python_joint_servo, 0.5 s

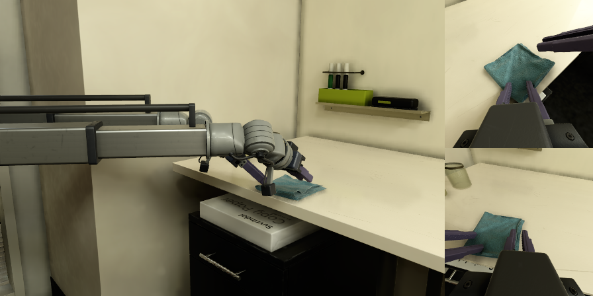R joints 35 188 188 48 -53 -62, 884 -585 793, 84 14 -53, 16 -99 0, 13. L joints -39 233 233 -1 -43 2, 860 -482 757, 58 -45 -68, -61 -79 0, 32. Torso joints 432. Camera 149 -1140 1068, 63 74 -22, 76 -65 0
right.servo_j([0.613, 0.188, 0.188, 0.840, -0.922, -1.078])
right.gripper.move(0.013)
left.servo_j([-0.680, 0.233, 0.233, -0.020, -0.753, 0.031])
left.gripper.move(0.032)
torso.move(0.432)

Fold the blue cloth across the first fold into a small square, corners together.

right.servo_j([0.614, 0.186, 0.186, 0.844, -0.931, -1.087])
right.gripper.move(0.040)
left.servo_j([-0.680, 0.228, 0.228, -0.025, -0.697, 0.033])
